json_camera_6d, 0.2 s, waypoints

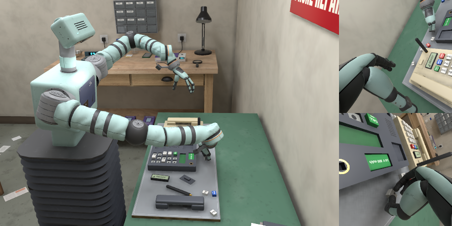R 160 195 1291, 23 85 47, -29 -40 87, 4, tips 14 26 90, 15 49 91, 6 36 62. L 66 -116 1492, 4 90 43, -86 -19 47, 81, tips 13 10 103, 18 -89 104, 3 -90 105. Base. Camera 756, -3 -90 -43
{"right": {"position": [0.160, 0.195, 1.291], "rotation": [-0.927, 0.341, -0.156, -0.294, -0.401, 0.868], "gripper": 0.004, "thumb": [0.014, 0.026, 0.090], "index": [0.015, 0.049, 0.091], "middle": [0.006, 0.036, 0.062]}, "left": {"position": [0.066, -0.116, 1.492], "rotation": [-0.505, 0.387, -0.772, -0.863, -0.187, 0.470], "gripper": 0.081, "thumb": [0.013, 0.010, 0.103], "index": [0.018, -0.089, 0.104], "middle": [0.003, -0.090, 0.105]}, "base": [0.000, 0.000, 0.000]}

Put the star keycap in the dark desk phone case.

{"right": {"position": [0.160, 0.191, 1.289], "rotation": [-0.927, 0.341, -0.156, -0.294, -0.402, 0.867], "gripper": 0.000, "thumb": [0.015, 0.030, 0.089], "index": [0.016, 0.045, 0.090], "middle": [0.006, 0.036, 0.060]}, "left": {"position": [0.066, -0.117, 1.492], "rotation": [-0.505, 0.388, -0.771, -0.863, -0.188, 0.470], "gripper": 0.081, "thumb": [0.013, 0.010, 0.103], "index": [0.018, -0.089, 0.104], "middle": [0.003, -0.090, 0.105]}, "base": [0.000, 0.000, 0.000]}
